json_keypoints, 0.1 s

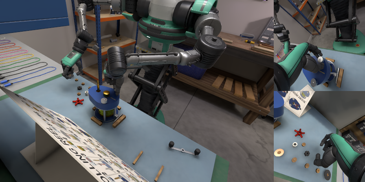R 493 -234 93, 1 0 -100, 100 -1 1, 19, tips 17 24 106, 17 71 107, 7 43 74, -10 40 66, -21 39 59. L 477 51 151, -2 -1 -100, 71 70 -3, 24, tips 15 -27 124, 24 -66 125, 6 -66 125, -10 -40 66, -22 -39 60. Base. Camera 857 358 525, -70 -38 -60, -56 82 12
{"right": {"points": [491.6, -233.8, 213.1, 473.3, -234.0, 92.9, 511.8, -234.3, 93.2], "thumb": [17.1, 23.6, 106.3], "index": [17.0, 70.8, 107.4], "middle": [6.7, 43.5, 74.0], "ring": [-9.8, 40.2, 66.2], "little": [-21.0, 39.1, 59.4]}, "left": {"points": [480.0, 53.0, 271.2, 493.0, 66.7, 150.7, 461.5, 35.8, 151.9], "thumb": [14.6, -27.1, 123.9], "index": [23.6, -66.2, 125.2], "middle": [6.1, -66.4, 125.0], "ring": [-9.8, -40.2, 65.8], "little": [-21.5, -38.8, 59.8]}, "base": [0.0, 0.0, 0.000]}

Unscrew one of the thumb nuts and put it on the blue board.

{"right": {"points": [491.4, -233.6, 213.2, 473.1, -233.9, 93.1, 511.5, -234.2, 93.4], "thumb": [17.1, 24.2, 107.0], "index": [17.0, 70.5, 107.8], "middle": [6.7, 43.5, 74.1], "ring": [-9.8, 39.9, 65.9], "little": [-21.0, 38.7, 59.7]}, "left": {"points": [479.9, 53.0, 271.0, 490.2, 64.5, 150.6, 464.3, 38.1, 151.5], "thumb": [14.5, -30.5, 123.9], "index": [23.6, -61.6, 125.2], "middle": [6.1, -62.3, 125.0], "ring": [-9.8, -39.6, 65.4], "little": [-21.4, -38.8, 59.8]}, "base": [0.0, 0.1, 0.000]}
